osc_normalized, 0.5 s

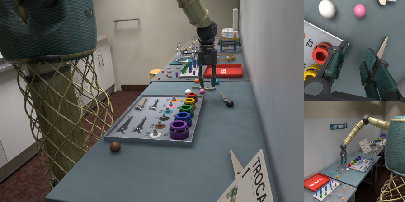R 768 -23 86, -1 0 -100, 97 25 -1, 36. Base. Camera 919 -1125 431, -34 87 -35, 94 33 -9

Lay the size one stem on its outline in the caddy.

[0.399, 0.150, -0.058, -0.004, 0.001, 0.029, 0.36, 0.000, 0.000, 0.000]
